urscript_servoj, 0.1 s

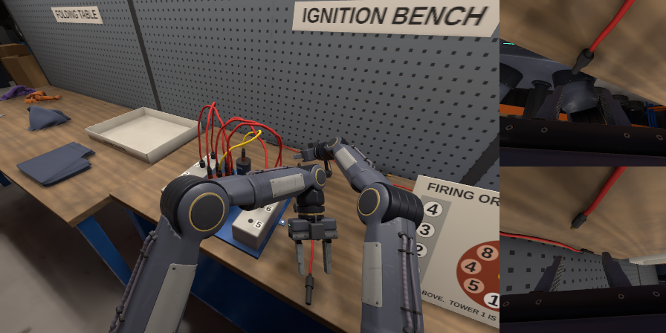R joints 5 60 -2 37 20 38 129, 825 -226 926, 73 34 -59, -43 90 -1, 55. L joints -37 60 11 63 12 100 55, 317 -157 927, -70 -4 -71, 6 -100 -1, 54. Torso joints 404. Base. Camera 62 -1 1433, 80 1 -60, 1 -100 0
servoj([0.0872, 1.0411, -0.0286, 0.6519, 0.3520, 0.6587, 2.2531]) # right
rq_move(127) # right
servoj([-0.6458, 1.0433, 0.1894, 1.0999, 0.2028, 1.7366, 0.9660]) # left
rq_move(129) # left
set_torso([0.404])
set_base([0.000, 0.000, 0.0000])

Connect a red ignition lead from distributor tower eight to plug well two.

servoj([0.0938, 1.0547, -0.0223, 0.6628, 0.3620, 0.6264, 2.2501]) # right
servoj([-0.6350, 1.0592, 0.1897, 1.1091, 0.2082, 1.7177, 0.9546]) # left
set_base([0.000, 0.000, 0.0003])
